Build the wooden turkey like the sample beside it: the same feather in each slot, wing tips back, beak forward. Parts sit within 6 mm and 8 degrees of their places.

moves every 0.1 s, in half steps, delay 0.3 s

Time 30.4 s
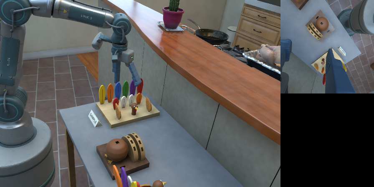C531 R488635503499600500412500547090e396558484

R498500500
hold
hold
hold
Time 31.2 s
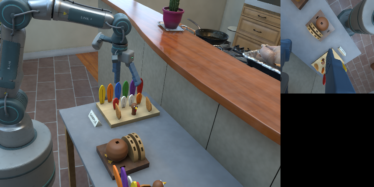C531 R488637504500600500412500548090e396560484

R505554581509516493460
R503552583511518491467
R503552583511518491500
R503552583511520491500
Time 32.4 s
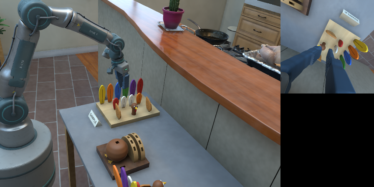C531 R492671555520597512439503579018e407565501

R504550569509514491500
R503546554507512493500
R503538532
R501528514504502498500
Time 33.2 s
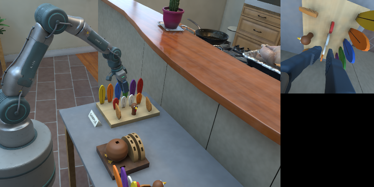C531 R494690577530594516452500588018e416573515

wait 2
R496496500
R496494500
hold
R498496498
hold
R498498500
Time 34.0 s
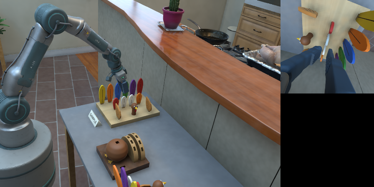C531 R494690577530594517452500588018e416573515

R498504500
R498514502498502498500
R498538500
R498558500
R498558500
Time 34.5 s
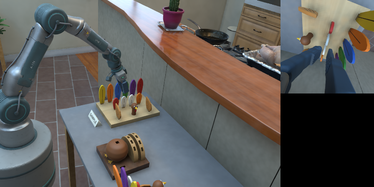C531 R494691577530594517452500588018e417574516

R498544498
R498528498
R500516496500500500482
R500508496
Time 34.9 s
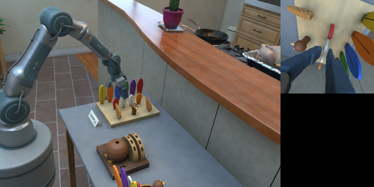C531 R494702577531594516453501588018e421578520

R500502496
hold
R498496498
hold
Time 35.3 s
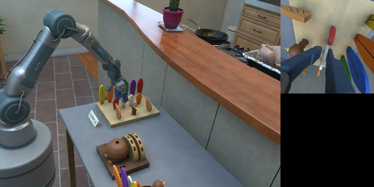C531 R494706576530594516453501588007e423579521

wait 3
R496472500
R496446498
R497424494500506496500
R499418488499514494500
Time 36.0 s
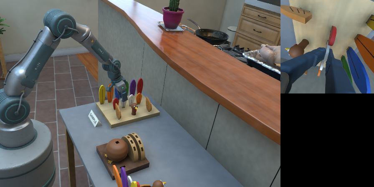C531 R494706576530594515453501588007e422578520

R498428474497522490500
R499448460495528486500
R498468448493530483500
R499480444494532481500
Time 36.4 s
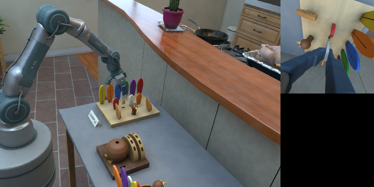C531 R495690574535593513459503591007e414572514

R499488442496532482500
R499490444495532484500
R499492444495534484500
R497494446494534481500
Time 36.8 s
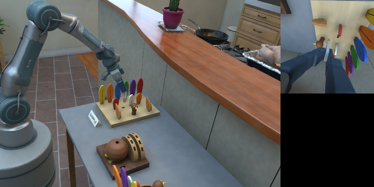C531 R495684565546589502478509597007e410569511

R496494448494532481500
R496494448495532484500
R497494446495532484500
R497494446496532482500
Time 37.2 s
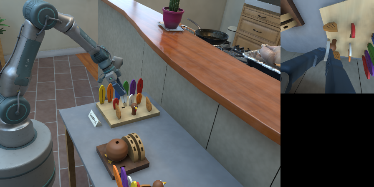C531 R495683551556581484507514599007e407568511

R496494448496532482500
R496494448495532484500
R494494447493532483500
R495494445493532483500
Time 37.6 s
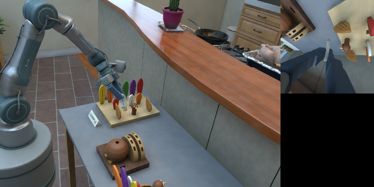C531 R494682540560573468532515594007e407569512

R495494445495532484500
R495494443495534484500
R493494443493534483500
R493494441493532483500
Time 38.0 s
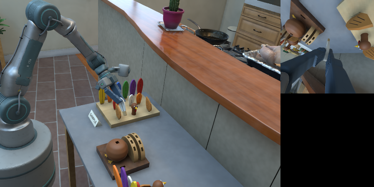C531 R494681529559564452554513583007e410570514

R493494439496532482500
R493494437495532484500
R495500441495528486500
R496506450495524488500
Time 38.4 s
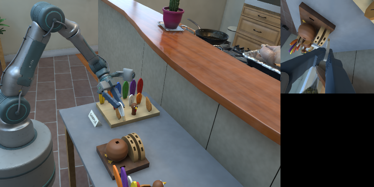C531 R493681518554556437572508569007e413572515

R499512464497516492500
R502516478499508494500
R501510490498504498500
R498502498
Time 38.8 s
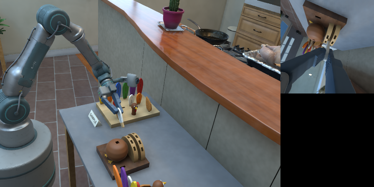C531 R492681505545549425585501552007e418575516

R498498500500500500500
hold
hold
R502502496
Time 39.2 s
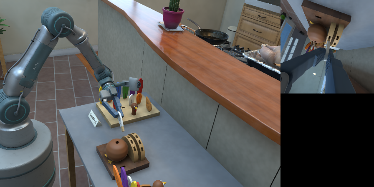C531 R493684503543547423588500548007e421577517

R509506491
R511512487
R507514487
R505514486
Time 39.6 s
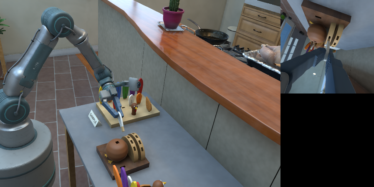C531 R493684502543547423588500548007e422577517

R503512486
R505514486
R505516486
R505514486
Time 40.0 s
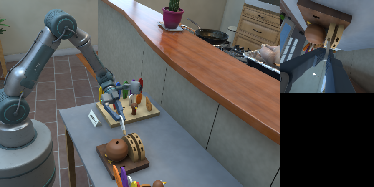C531 R496688499543547423588500548007e425579517

R503512488
R501506492
hold
hold
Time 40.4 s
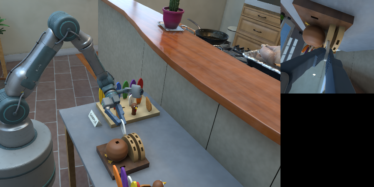C531 R497692496543547423588500548007e428581517

R498498498500500500511
hold
hold
R498498500
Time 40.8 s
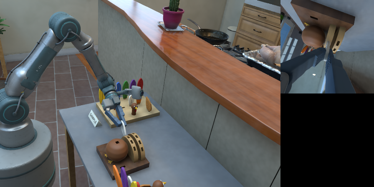C531 R498692496543547423587500548007e428581517

R498484500
R500458502
R499434508500496500500
R502420520502488500500
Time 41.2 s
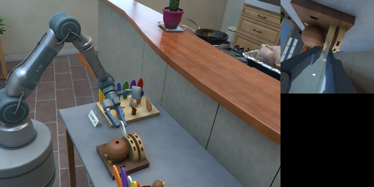C531 R498691496543547423587500548018e428581517

R507436541502480502500
R509472563500470504500
R509500579500464504500
R507508579502464504500
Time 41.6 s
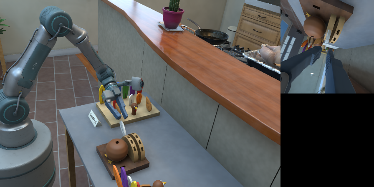C531 R499677501549548427583500556018e419573512

R508508573502464504500
R506508569501462506500
R506506569503462506500
R506504567504462504500
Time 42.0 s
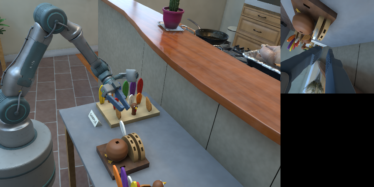C531 R501679517564550442566503575018e415573515

R504506567502462504500
R504508567501462506500
R505506565503462506500
R505504565504462504500
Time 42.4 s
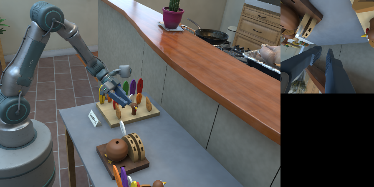C531 R503680530575553460545504589018e412572515

R505504565502462504500
R504506567501462506500
R502506566503462506500
R502506566504462504500
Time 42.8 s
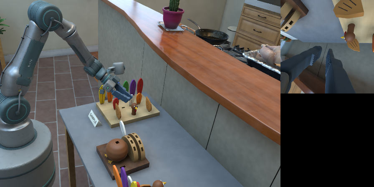C531 R504682545581556483518504598018e410571515

R502506568502462504500
R504506573501464506500
R504506575503464506500
R503506579504462504500
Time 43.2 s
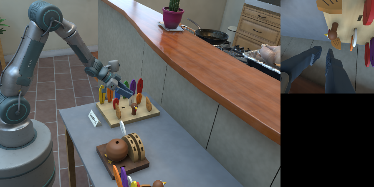C531 R505685562579560509486504599018e411571515

R502510574502464504500
R503514560502472504500
R503518540502480504500
R502520520502488502500
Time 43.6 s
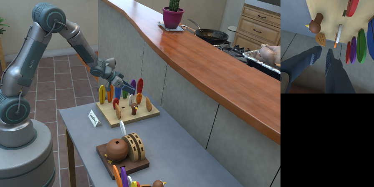C531 R506687576573563528463502593018e414573516

R501514506
hold
R498498500
hold
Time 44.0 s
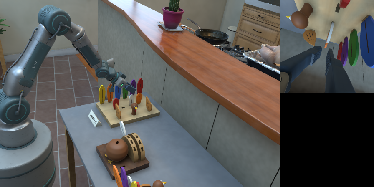C531 R507692584567564537452500588018e419576519

hold
R498522500
R498548500
R498554500
R498542498500500500500
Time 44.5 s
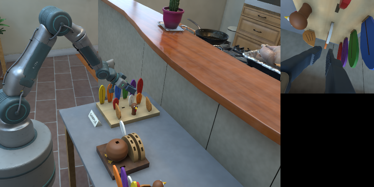C531 R507692584567564537452500588018e419576519

R498528496
R500518496500502500482
R500508496
R498500496
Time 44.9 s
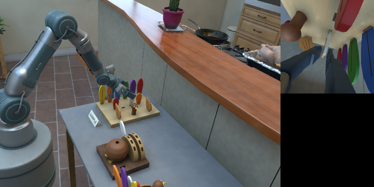C531 R507703584567565537452500588018e425582524

R498496496
hold
hold
hold
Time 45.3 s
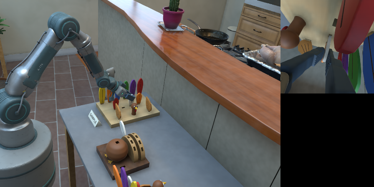C531 R507705583567565536452500588007e425583525

hold
R498472500
R498444498
R499416490502504498500
R502404478502508494500
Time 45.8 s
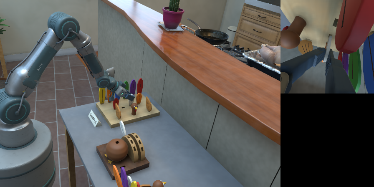C531 R507703583567564536453500588007e424582524

R506408454503516492500
R508422430503524490500
R512442409500528494500
R515460395496532496500
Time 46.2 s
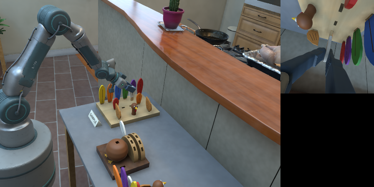C531 R508687580570562534456500590007e418575518

R515476389494536500500
R511486391492538501500
R511490393492538505500
R511494395493536507500
